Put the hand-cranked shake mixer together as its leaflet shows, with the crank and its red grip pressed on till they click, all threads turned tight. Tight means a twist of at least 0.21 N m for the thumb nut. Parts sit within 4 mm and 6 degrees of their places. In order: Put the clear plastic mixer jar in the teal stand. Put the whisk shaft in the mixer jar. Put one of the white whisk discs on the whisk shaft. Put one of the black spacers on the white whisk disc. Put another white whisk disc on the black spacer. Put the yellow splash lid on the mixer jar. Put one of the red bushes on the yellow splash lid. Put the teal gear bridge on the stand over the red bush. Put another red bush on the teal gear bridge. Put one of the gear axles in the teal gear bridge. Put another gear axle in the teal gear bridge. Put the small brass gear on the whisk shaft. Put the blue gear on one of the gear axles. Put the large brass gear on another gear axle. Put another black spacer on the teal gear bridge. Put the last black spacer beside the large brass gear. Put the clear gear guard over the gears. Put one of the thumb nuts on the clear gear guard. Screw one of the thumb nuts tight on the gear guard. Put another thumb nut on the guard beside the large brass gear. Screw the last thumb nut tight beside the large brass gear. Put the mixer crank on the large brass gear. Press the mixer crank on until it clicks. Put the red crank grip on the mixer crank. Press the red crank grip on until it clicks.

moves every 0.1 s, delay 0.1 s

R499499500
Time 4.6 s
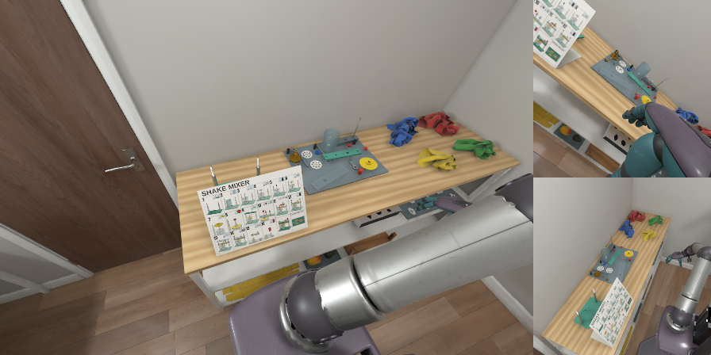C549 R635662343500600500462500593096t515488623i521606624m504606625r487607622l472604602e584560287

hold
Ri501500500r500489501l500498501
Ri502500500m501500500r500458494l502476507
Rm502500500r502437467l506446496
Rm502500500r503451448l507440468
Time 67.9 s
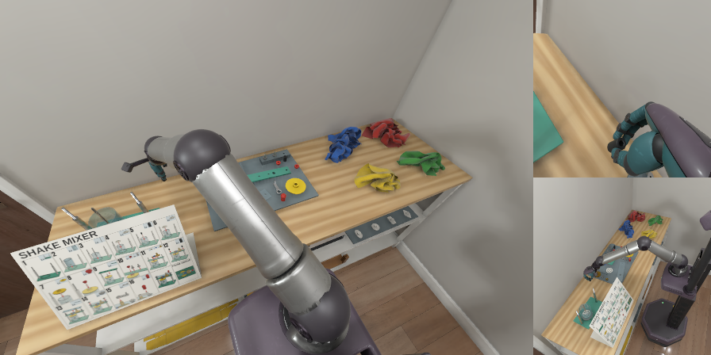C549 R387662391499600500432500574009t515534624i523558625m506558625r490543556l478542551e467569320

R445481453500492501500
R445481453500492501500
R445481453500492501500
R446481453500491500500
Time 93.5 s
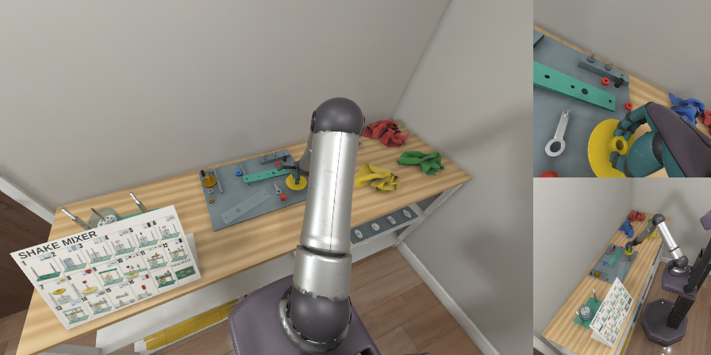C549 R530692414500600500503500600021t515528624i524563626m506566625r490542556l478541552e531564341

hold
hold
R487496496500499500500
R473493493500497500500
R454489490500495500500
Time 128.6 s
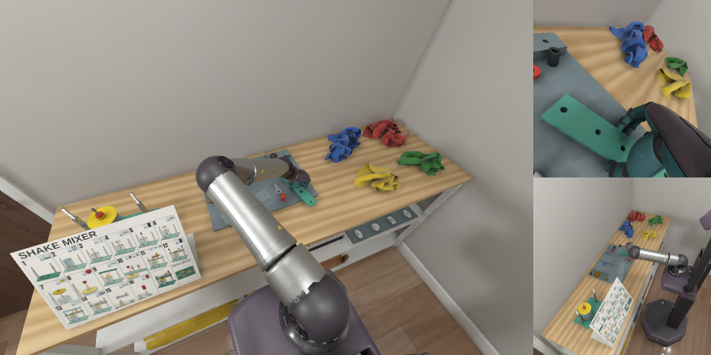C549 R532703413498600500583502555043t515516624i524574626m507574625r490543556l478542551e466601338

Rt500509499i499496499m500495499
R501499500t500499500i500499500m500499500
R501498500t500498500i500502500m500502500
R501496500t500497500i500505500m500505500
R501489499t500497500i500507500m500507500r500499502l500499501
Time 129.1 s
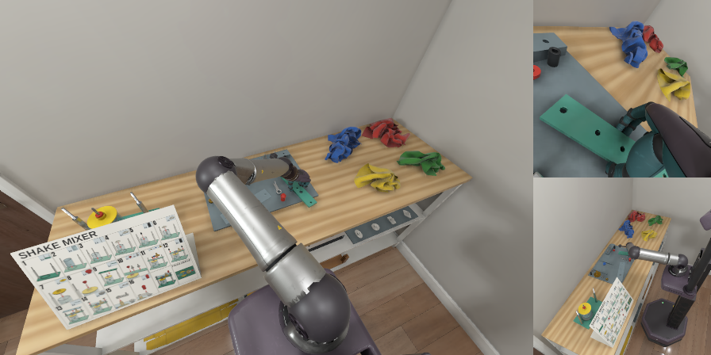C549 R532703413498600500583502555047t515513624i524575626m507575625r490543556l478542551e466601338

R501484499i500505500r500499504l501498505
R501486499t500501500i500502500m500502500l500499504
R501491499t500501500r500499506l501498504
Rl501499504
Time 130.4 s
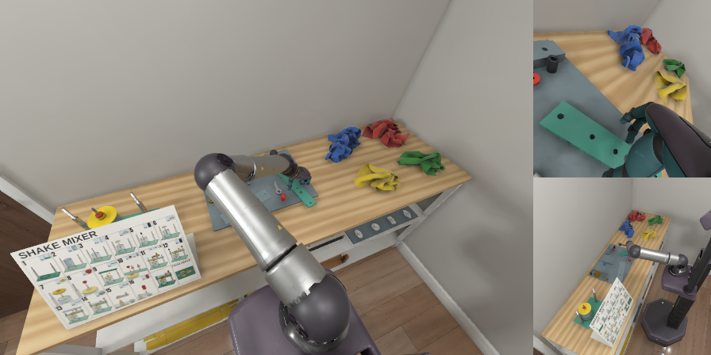C549 R532699413498600500583502555065t515495625i518601625m505548595r490540566l479539559e466598337

Rt500493498m501495481
Rm500499492
hold
hold
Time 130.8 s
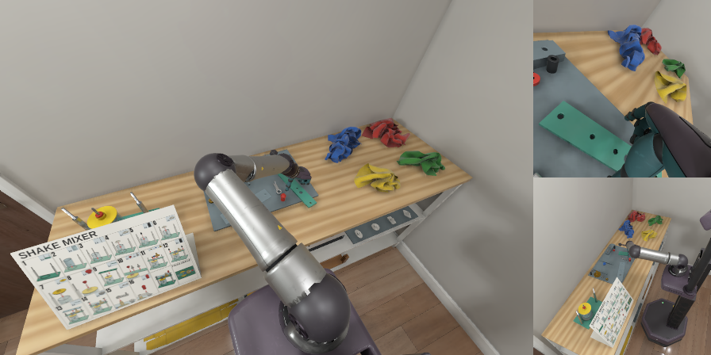C549 R532699413498600500583502555071t515488623i515606624m506544574r490540566l479539559e466598337

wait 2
R501499499501495500500t500506501i500497501
R501500499501490500500t500516501i500489502
R501500499500483500500t500516498i500489502
R501500499500479500500t500513493i500487496
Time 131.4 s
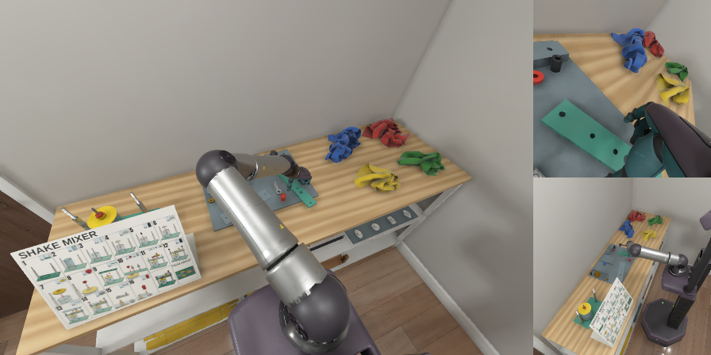C549 R532699413498600500578501562052t515502624i515595626m506544574r490540566l479539559e470593338

R501500499500476500500t500511485i500490492
R500500499500475500500i500488485
R500499500500474500500t500503500i500495497r500500499
R500498500501473500500t500500499i500499495r501500500
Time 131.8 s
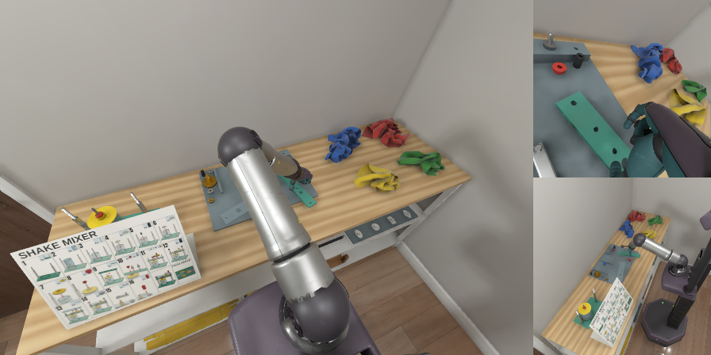C549 R532700413499600498559502580034t515513612i515581614m506544574r490540566l479539559e488579343

R500498500501473501500t500503497i500499500r500500499
R500497501501473501500t500508494i501493498m500500497r500500498l500500498
R499497501501474501500t500500498i500499496m500499500r499500500l500499500
R499498501501474501500t500500502i500499499m500499500
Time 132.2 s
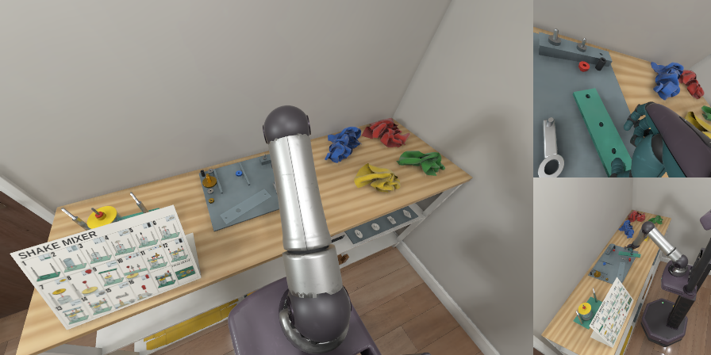C549 R532699413499600498534502594027t515518608i515577613m506543573r490540565l479539558e513570345

R499498500501474501500t500496500i500503497m500500502r500500501l500500501
R500499499501474501500m500501501
R500499499501474501500
R501500499501474501500t500499500
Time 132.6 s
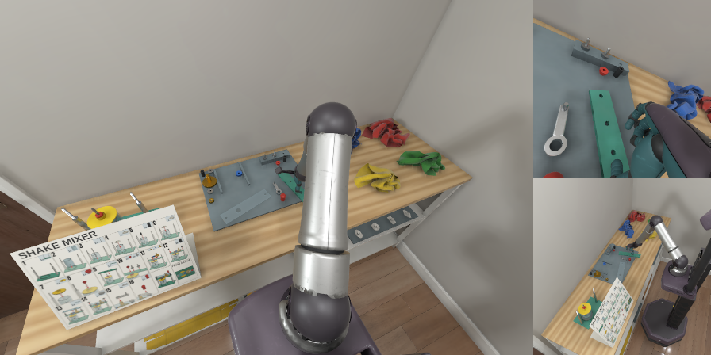C549 R532699413500600499506501600032t515514609i515580610m506544575r490540566l478539559e535569344

R501500499500474501500
R501500499500474500500
R500500498500474500500
R500500498500474501500
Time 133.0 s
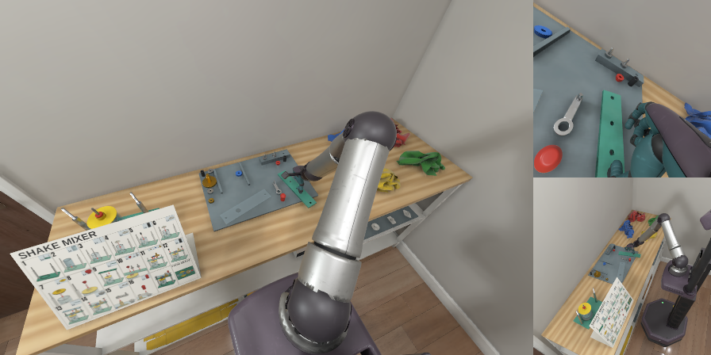C549 R532699413500600499477501597032t515514609i515580610m506544575r490540566l478539559e554574340

R501500499500474501500
R501500499500474501500
R501500499501474501500
R501500499501474501500
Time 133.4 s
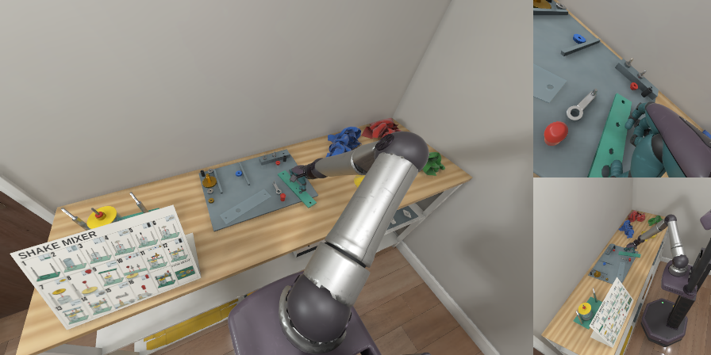C549 R531700413500600499451501587032t515514609i515580610m506544575r490540566l478539559e572584335

R501499499501474501500
R500499499500474500500
R500499499500474500500
R500500498500474500500
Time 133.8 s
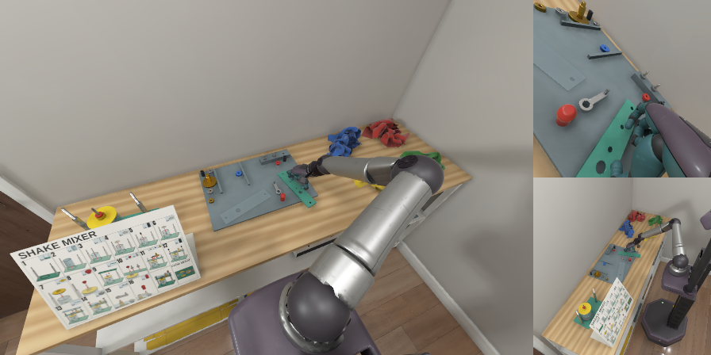C549 R532700413500600499428501569032t515514609i515580610m506544575r490540566l478539559e582596331

R500500498500474501500
R500500498500474501500
R500500499500474501500
R499500499500474501500
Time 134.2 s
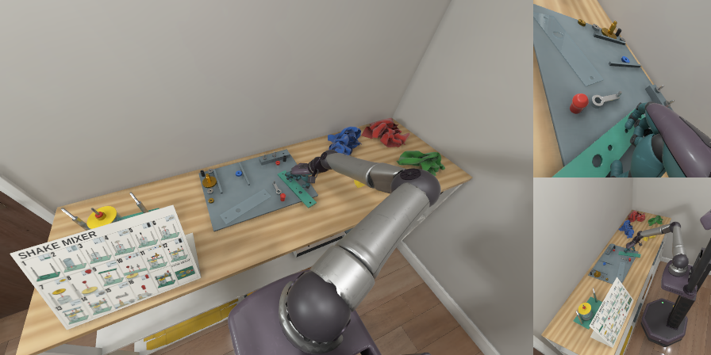C549 R532700413500600499411500546032t515514609i515580610m506544575r490540566l478539559e585606331

R499500499500474501500
R499499499500474500500
R499500498500474500500
R499499498500474500500
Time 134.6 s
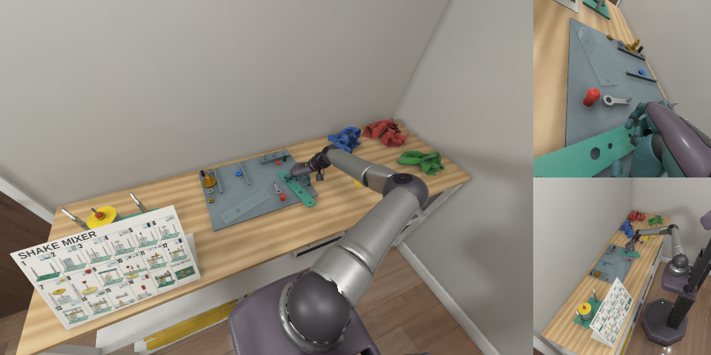C549 R532700413500600499402500519032t515514609i515580610m506544575r490540566l478539559e582612334

R499500498500474500500
R499499499500474500500
R499500499500474500500
R499500499500474500500
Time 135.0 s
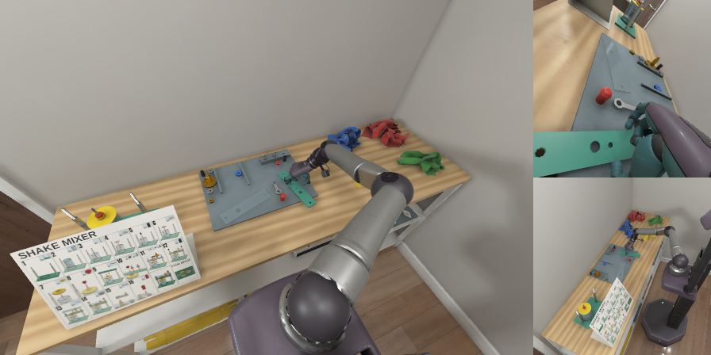C549 R532700413500600500400500491032t515514609i515580610m506544575r490540566l478539559e577616339

R499500498500474500500
R499500498500474500500
R499499499500474500500
R500499499500475500500
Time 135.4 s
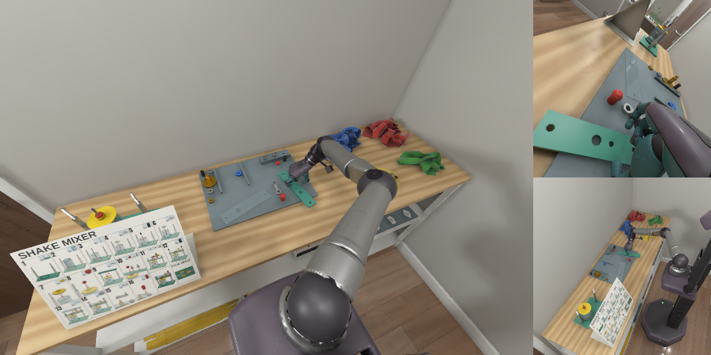C549 R532700413500600500407500463032t515514609i515580610m506544575r490540566l478539559e570619345

R499499499500478500500
R500500498500483500500
R500500498500489500500
hold
